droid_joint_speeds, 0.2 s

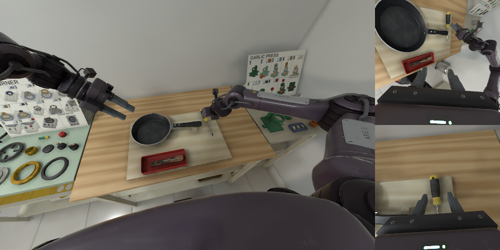R joints 78 55 -96 103 -47 -34 -56, 590 -230 83, 58 1 -82, 2 -100 1, 51. L joints 116 60 -106 105 -62 47 -40, 463 141 305, -12 -66 -74, -12 -73 67, 52. Torso joints 731. Base. Camera 129 -14 634, 59 -11 -80, -19 -98 0

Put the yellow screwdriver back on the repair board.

[0.30, 0.22, 0.29, 0.49, -0.73, 0.08, 0.46, 0.54, 0.00, -0.01, 0.00, -0.01, 0.00, 0.00, 0.00, 0.52, 0.000, 0.000, 0.000, 0.00]
